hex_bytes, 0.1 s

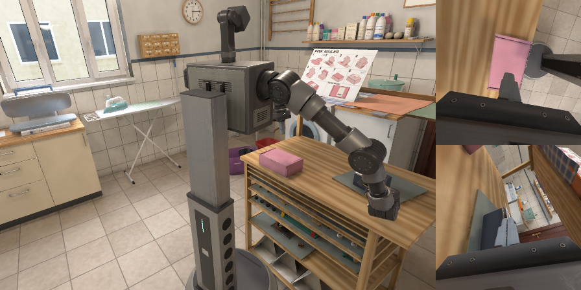R 660 656 1049, 9 11 99, 21 -97 9, 0. L 344 536 1381, 10 98 -18, -83 -1 -55, 0. Base. Camera 1609, -2 40 92, 100 6 0

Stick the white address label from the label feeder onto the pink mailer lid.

8308567E57F080A7FCFFF800800800800800800FFF800800800
